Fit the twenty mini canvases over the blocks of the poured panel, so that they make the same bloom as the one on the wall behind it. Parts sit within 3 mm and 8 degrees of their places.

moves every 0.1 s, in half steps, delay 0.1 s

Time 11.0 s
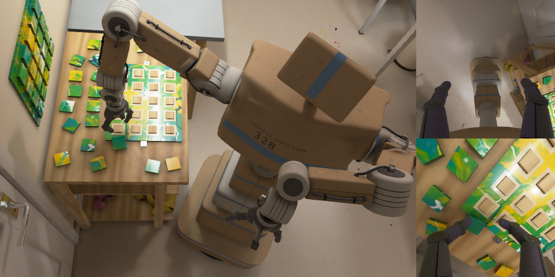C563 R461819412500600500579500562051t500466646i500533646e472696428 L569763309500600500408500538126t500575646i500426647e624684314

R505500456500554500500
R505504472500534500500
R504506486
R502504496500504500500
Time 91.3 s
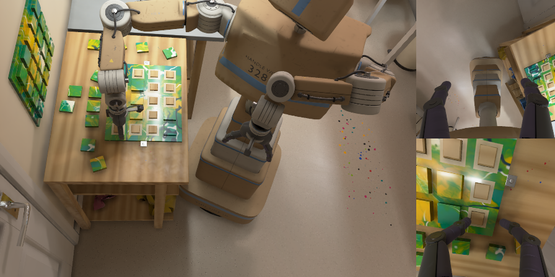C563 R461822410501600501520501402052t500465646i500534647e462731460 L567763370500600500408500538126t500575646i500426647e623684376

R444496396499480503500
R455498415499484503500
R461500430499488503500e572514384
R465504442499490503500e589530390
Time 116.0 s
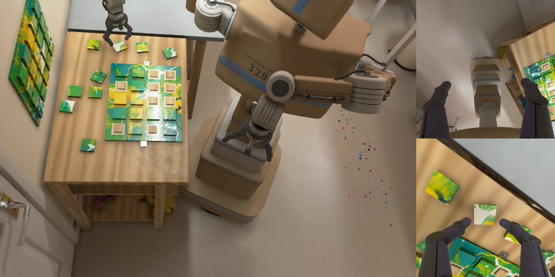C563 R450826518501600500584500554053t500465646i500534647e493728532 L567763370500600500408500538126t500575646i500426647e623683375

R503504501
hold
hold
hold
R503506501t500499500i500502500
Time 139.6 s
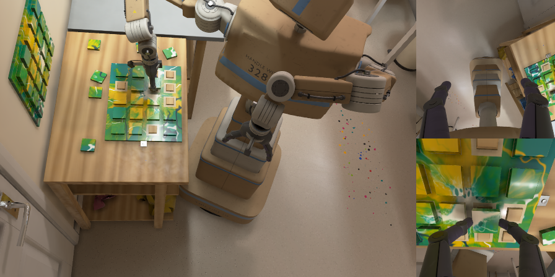C563 R490825468511599501496500600045t500469646i500530647e473726511 L567763370500600500408500538126t500575646i500426647e623683376

hold
R503498501
R502506499
R502514499
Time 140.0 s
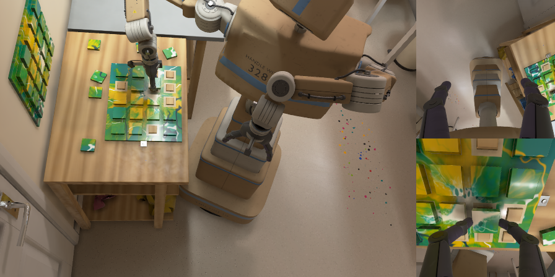C563 R490825468511599501496500600045t500469646i500530647e473726511 L567763370500600500408500538126t500575646i500426647e623683376

R502516499
R503514501
R503508501
R503504501
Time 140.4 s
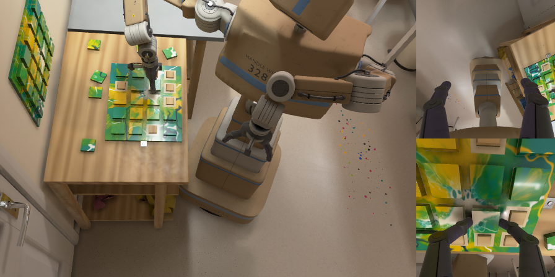C563 R490829468511599501496499600045t500469646i500530647e471727509 L567763370500600500408500538126t500575646i500426647e623683376

hold
hold
hold
R501494502
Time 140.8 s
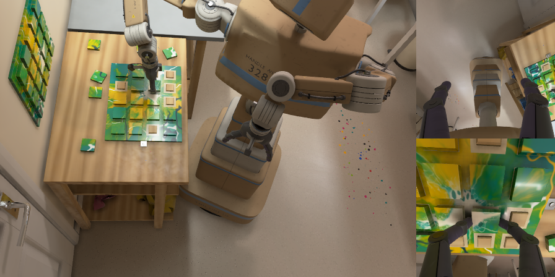C563 R490829468511599501496500600044t500469646i500530647e471727509 L567763370500600500408500538126t500575646i500426647e623683376

R500488500
R500490500
R500494500
R500502500
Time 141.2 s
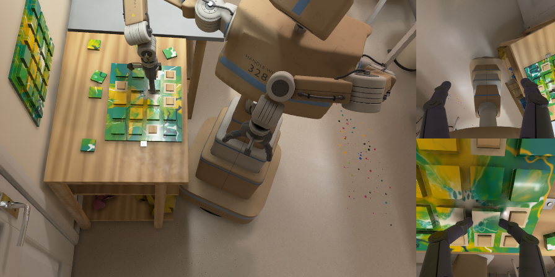C563 R490828468511599501496500600045t500469646i500530647e472727509 L567763370500600500408500538126t500575646i500426647e623683376

R500508500
R501506502
hold
hold
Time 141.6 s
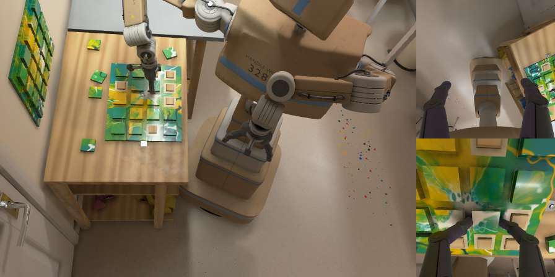C563 R489830468511599501496500600045t500469646i500530647e471727509 L567763370500600500408500538126t500575646i500426647e623683376

hold
hold
R503498501
R500498500
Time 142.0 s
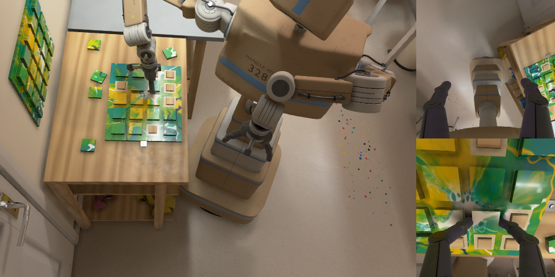C563 R489830468511599501496500600045t500469646i500530647e471727509 L567763370500600500408500538126t500575646i500426647e623683376

R499498498
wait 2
Rt500510497i500484496
Rt500505499i500493499
Rt500499500i500501500
Rt500497500i500502500
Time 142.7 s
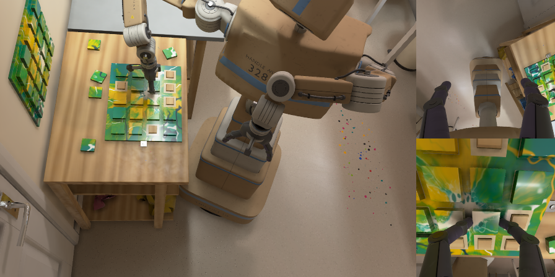C563 R489830468511599501496499600047t500469646i500532647e471727508 L567763370500600500408500538126t500575646i500426647e623683376

Rt500496500i500503500
Rt500497500
hold
R502488499t500497500
R503474501t500496500e510500517
R500464512498508501500
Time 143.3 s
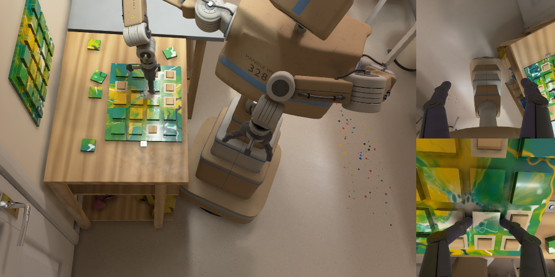C563 R489829468511599501496500600052t500466646i500535647e472727510 L567763370500600500408500538126t500575646i500426647e623683376

R494462526499520503500
R484472553502540503500t500500501
R474486579502562503500e573478580
R468496598501574506500t500501500e590482582
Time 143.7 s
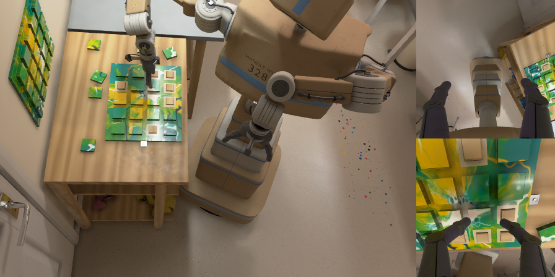C563 R487823473509600499512500599054t500464646i500535647e479724519 L567763370500600500408500538126t500575646i500426647e623683376

R469498607501582506500e592480570
R472498610504584507500e585484553
R475496611506586506500e575488540
R479498606506584503500e552474523
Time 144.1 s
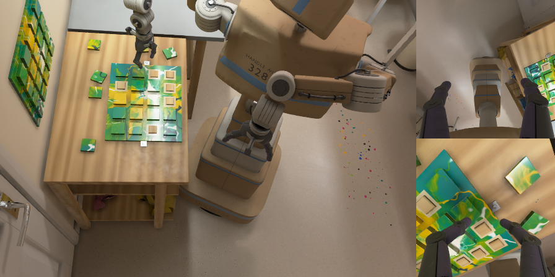C563 R480822495504600496565500576053t500465646i500535647e498720535 L567763371500600500408500538126t500575646i500426647e623683376

R483498599506578503500e523452503
R486502577506560503500e501456493
R492510551504540502500e490476490
R497516527501520502500e486490492
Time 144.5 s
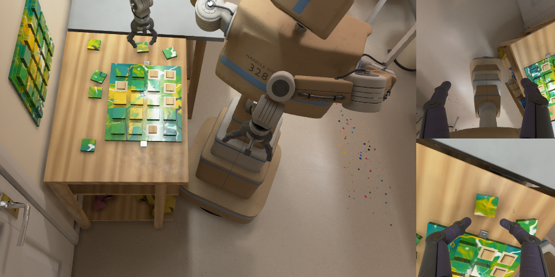C563 R475823517501600499597500526053t500465646i500535647e505711537 L567763370500600500408500538126t500575646i500426647e623683376

R501516511501506502500e484502493
R504510502e488504495
hold
hold
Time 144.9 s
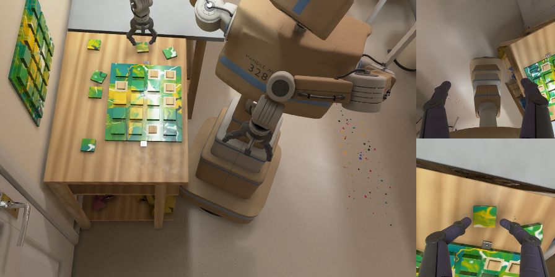C563 R474827519500600500598500520053t500465646i500535647e503712536 L567763370500600500408500538126t500575646i500426647e623683376

R502508499t500498500i500502500
R500520500500498500500
R500522500
R502518499
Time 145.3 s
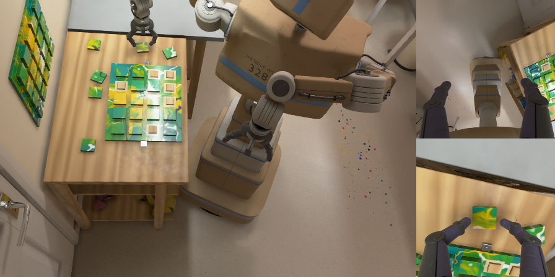C563 R474830519500600500598500521056t500463646i500536647e501714535 L567763370500600500408500538126t500575646i500426647e623683376

R503510501
R503506501
hold
hold
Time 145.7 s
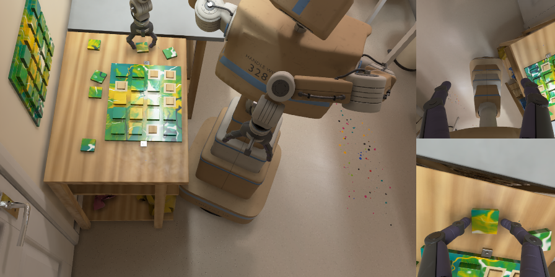C563 R474832519500600500598500521056t500463646i500536647e500716535 L567763370500600500408500538126t500575646i500426647e623683376

hold
Rt500512500i500488500
hold
Rt500508500i500492500
Rt500502499i500493498
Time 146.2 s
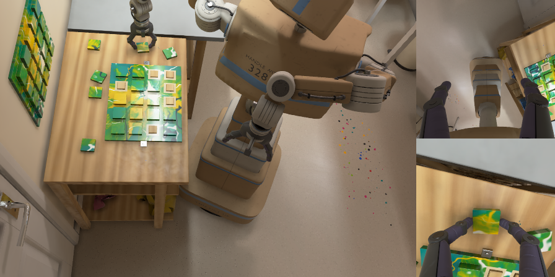C563 R474832519500600500598500521046t500470646i500532647e500716535 L567763370500600500408500538126t500575646i500426647e623683376

Rt500506498i500487496
Rt500510497i500483495
Ri500485496
Rt500513497i500483496
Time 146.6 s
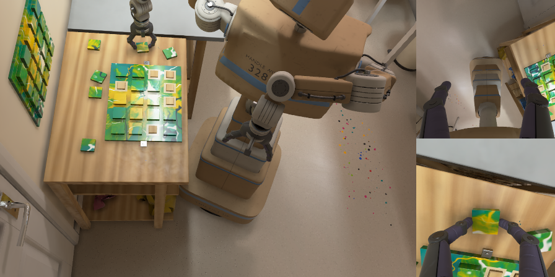C563 R474832519500600500598500521045t500469646i500530646e500716535 L567763370500600500408500538126t500575646i500426647e623683376

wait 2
R503480501
R502464499
R497456486
R493458467500502500500
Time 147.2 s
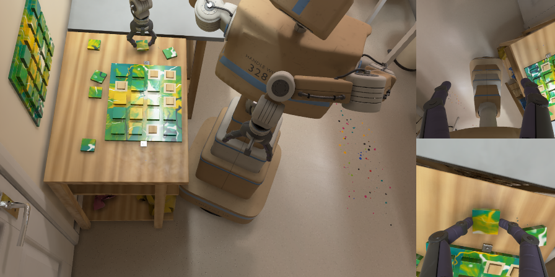C563 R474827518500600500598500521045t500469646i500530646e501711535 L568763370500600500408500538126t500575646i500426647e623683376

R482470439500506500500
R473482416500508500500e451512475
R468490399500510500500e436526465
R465496393498510501500
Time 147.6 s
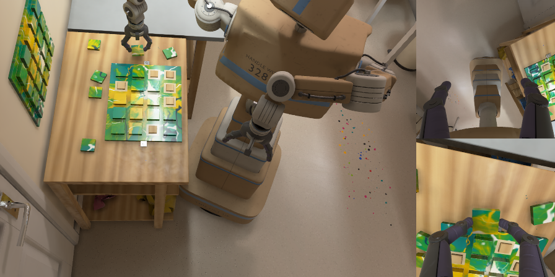C563 R469822504500600500599500517045t500469646i500530646e496711532 L567763370500600500408500538126t500575646i500426647e623683376

R467498388498510501500
R468496390500510500500
R468496394500510500500
R469498405498510501500
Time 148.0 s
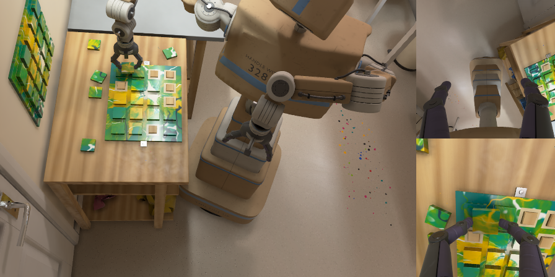C563 R461822480500600500600500509045t500469646i500530646e480717520 L567763370500600500408500538126t500575646i500426647e623683376

R479502429498508501500
R489506456
R496510481
R501510497
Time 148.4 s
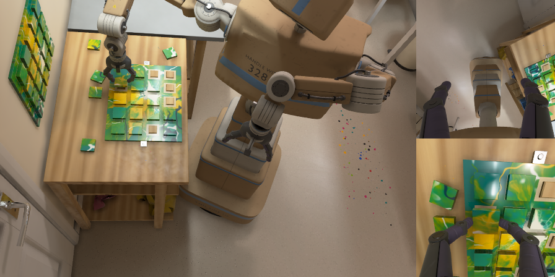C563 R457824467500600500600500505045t500469646i500530646e472722509 L567763370500600500408500538126t500575646i500426647e623683376

hold
hold
hold
R503506501
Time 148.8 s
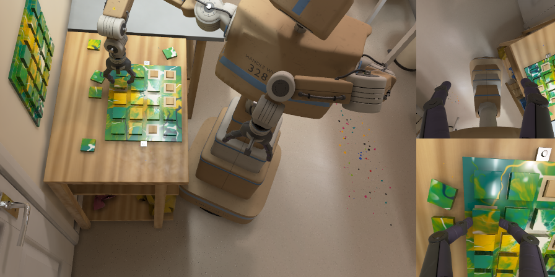C563 R457825467500600500600500505045t500469646i500530646e471723508 L567763370500600500408500538126t500575646i500426647e623683376

R503516501500502500500
R501518502
R501514502
R503508501
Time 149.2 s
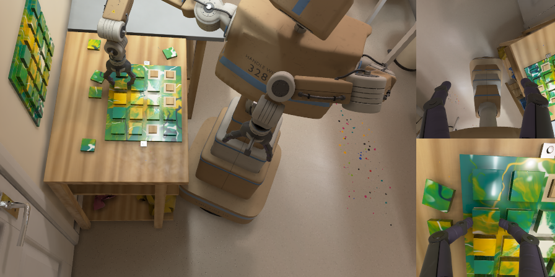C563 R457829467500600500600500504045t500469646i500530646e470724506 L567763370500600500408500538126t500575646i500426647e623683376

R503504501
R503500501
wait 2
Rt500506499i500491499
Rt500499500i500499500
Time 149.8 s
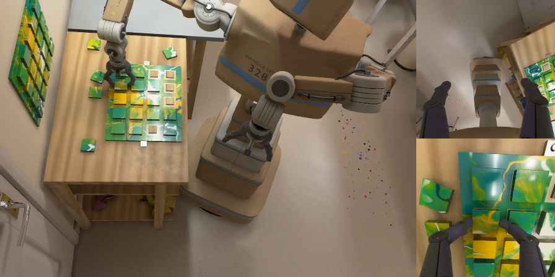C563 R457830467500600500600500504045t500469646i500531647e470724506 L567763370500600500408500538126t500575646i500426647e623683376

Rt500498500i500502500
Rt500497500i500504500
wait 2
Ri500504500
Ri500505500
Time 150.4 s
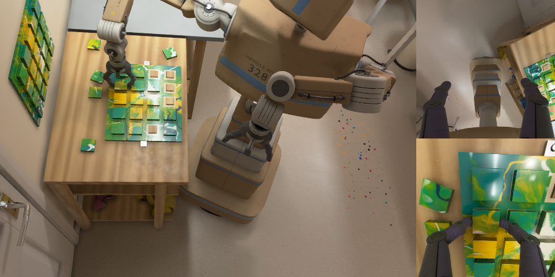C563 R457830467500600500600500504049t500466646i500531646e470724506 L567763370500600500408500538126t500575646i500426647e623683376

R503490501
R504476502i500506501
R498464504501502502500
R485460506501508502500i500501500e507498512
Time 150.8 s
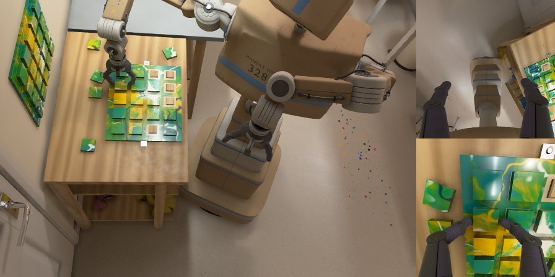C563 R456826467500600500600500504054t500465646i500537647e471723507 L567763370500600500408500538126t500575646i500426647e623683376

R463470516500518500500i500498500e505502509
R441484526500530500500e500504500
R425494531500536500500
R422496533500538500500
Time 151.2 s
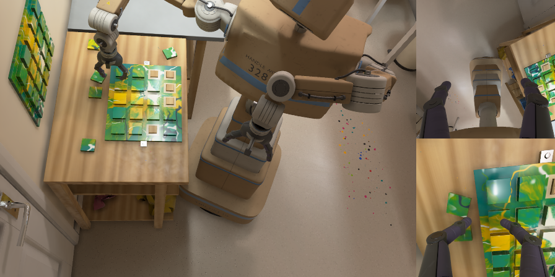C563 R444822472500600500599500484053t500465646i500535647e471723508 L567763371500600500408500538126t500575646i500426647e623683376

R433500528501532502500
R454508521501522502500
R476514514499514503500
R493516504
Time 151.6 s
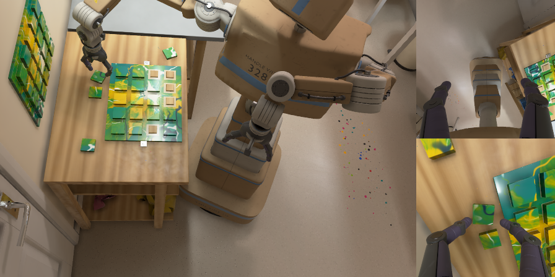C563 R433825476500600500594500466053t500465646i500535647e469725505 L567763370500600500408500538126t500575646i500426647e623683376

R501512502
hold
hold
hold
R503508501t500498500i500501500
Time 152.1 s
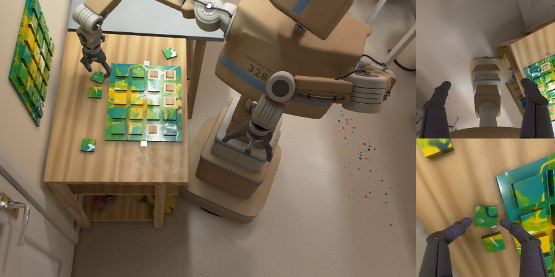C563 R433827476500600500594500466053t500465646i500535647e469725504 L567763370500600500408500538126t500575646i500426647e623683376

R501518502
R502520503
R503516501500498500500i500501500
R504512500
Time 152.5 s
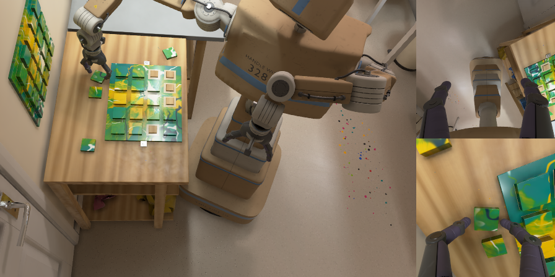C563 R433830476500600500594500466055t500464646i500535647e468726503 L567763370500600500408500538126t500575646i500426647e623683376

R504506500500500500500
R503500501
hold
hold
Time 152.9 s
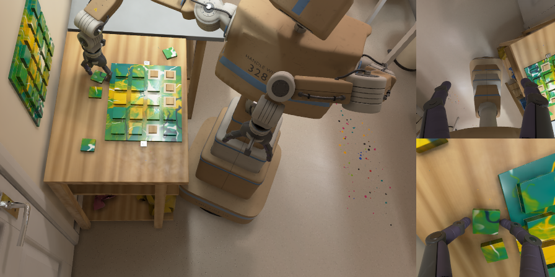C563 R433832476500600500594500466055t500464646i500536647e468727502 L567763370500600500408500538126t500575646i500426647e623683376

Rt500512500i500488500
hold
Rt500502499i500498499
Rt500503498i500492498
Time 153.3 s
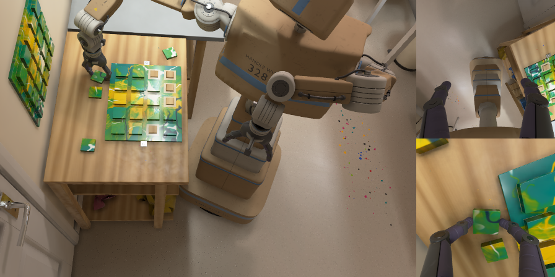C563 R433832476500600500594500466047t500469647i500532647e468727502 L567763370500600500408500538126t500575646i500426647e623683376

Rt500508497i500486496
Rt500511497i500483496
Ri500484496
Rt500512498i500483496
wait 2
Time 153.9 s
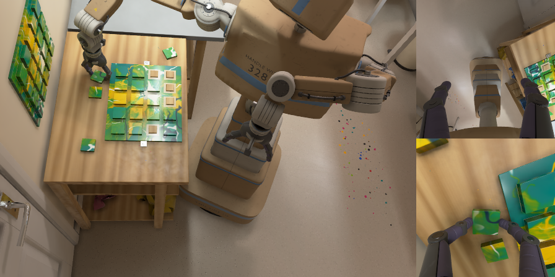C563 R433832476500600500594500466045t500469646i500531646e468727502 L567763370500600500408500538126t500575646i500426647e623683376

hold
R503480501
R504464500500502500500
R515456489500506500500
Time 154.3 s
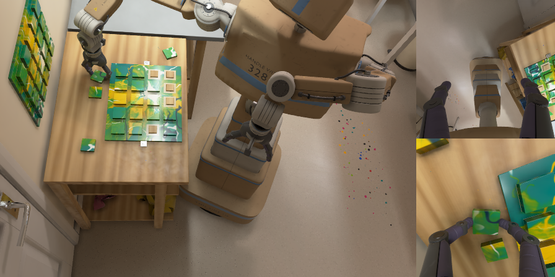C563 R433831476500600500594500466045t500470646i500531646e468727502 L567763370500600500408500538126t500575646i500426647e623683376

R527458475500514500500
R550468454500528500500
R569480436500538500500
R582488422500546500500
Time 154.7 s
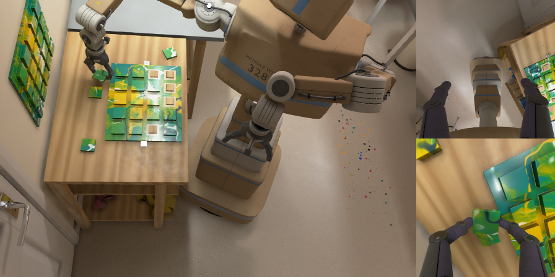C563 R438823471500600500590500456045t500470646i500531646e469724505 L567763370500600500408500538126t500575646i500426647e623683376

R585496420499548498500
R587498419499550498500
R590498415499552498500
R590496415499552498500
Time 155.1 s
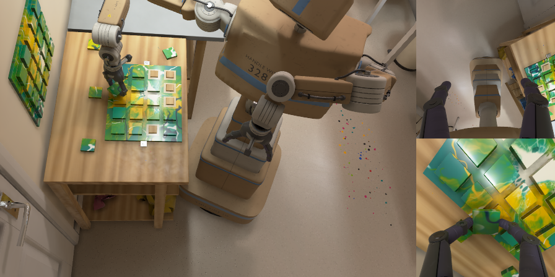C563 R456822454499600500570501428045t500470646i500531646e466727499 L567763370500600500408500538126t500575646i500426647e623683376

R587496419499550498500
R589498418500552500500e482526402
R589498418500552500500e487522392
R582496422499548498500e497510389
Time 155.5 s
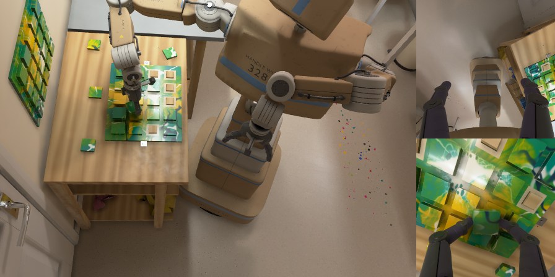C563 R475823435500600500538500408045t500470646i500531646e462733481 L567763370500600500408500538126t500575646i500426647e623683376

R577498429499544498500e504496392
R558502449500534500500e507494415
R537506468500522500500e509496442
R518510487e504498475
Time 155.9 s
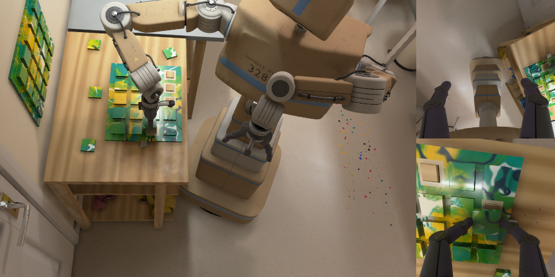C563 R491823420500600501507501400045t500470646i500531646e463733457 L567763370500600500408500538126t500575646i500426647e623683376

R507510496497504499500
hold
hold
hold
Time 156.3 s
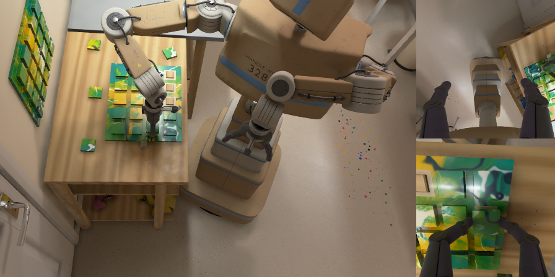C563 R492825418500600500503500400045t500470646i500531646e463734456 L567763371500600500408500538126t500575646i500426647e623683376

R503506501
R504516502
R504516502
R503512501
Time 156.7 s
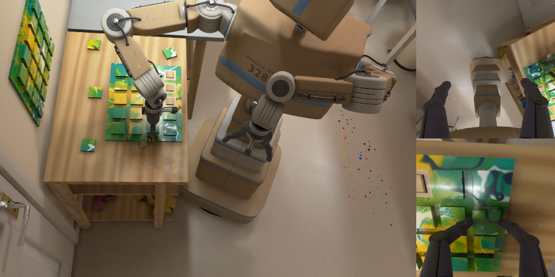C563 R492827418500600500503500400045t500470646i500531646e463735456 L567763370500600500408500538126t500575646i500426647e623683376

R503508501
R503504501
R503502501
hold
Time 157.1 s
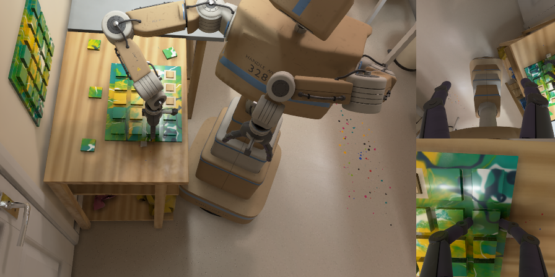C563 R492830418500600500504500400045t500470646i500531646e463736455 L567763370500600500408500538126t500575646i500426647e623683376

hold
hold
Rt500506499i500491499
Rt500501500i500499500
Rt500498500i500502500
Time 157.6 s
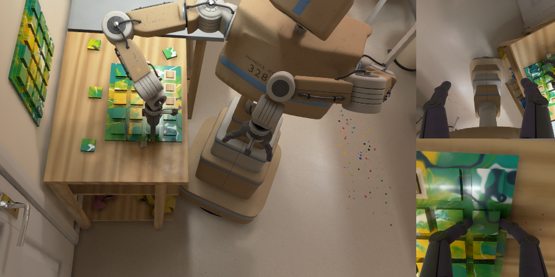C563 R492830418500600500504500400046t500469646i500531647e463736455 L567763370500600500408500538126t500575646i500426647e623683376

Rt500497500i500503500
hold
Rt500498500
Rt500498500
hold
